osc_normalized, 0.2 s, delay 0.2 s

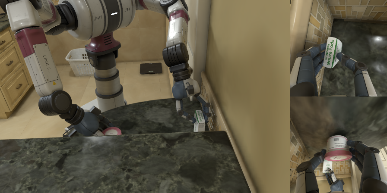R 517 -342 53, 21 55 -81, -94 35 0, 58, tips 0 -41 145, 23 29 146, 0 35 147, -23 36 147. L 701 -106 84, 47 -13 -87, -61 -76 -22, 22, tips 0 3 141, 23 -36 148, 0 -36 148, -23 -36 148. Camera 1075 -673 626, -62 56 -55, 70 71 -6

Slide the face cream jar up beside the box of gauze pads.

[0.004, 0.006, 0.003, 0.000, 0.000, 0.000, 0.31, 0.000, -0.013, 0.000, 0.000, 0.007, 0.002, 0.000, 0.007, 0.002, 0.000, 0.008, 0.002, 0.000, 0.000, 0.000, 0.000, 0.000, 0.000, 0.89, 0.000, 0.000, 0.000, 0.000, 0.000, 0.000, 0.000, 0.000, 0.000, 0.000, 0.000, 0.000]
